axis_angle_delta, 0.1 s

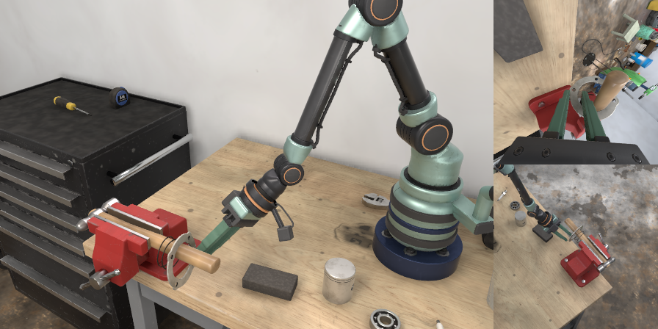R 458 -16 79, 71 -2 -71, 58 60 56, 22. Camera 517 614 618, -20 -85 -48, -97 23 -1

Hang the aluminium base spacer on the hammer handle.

position: -1.2 0.1 1.2; rotation: 0.04 1.00 0.00 3.9
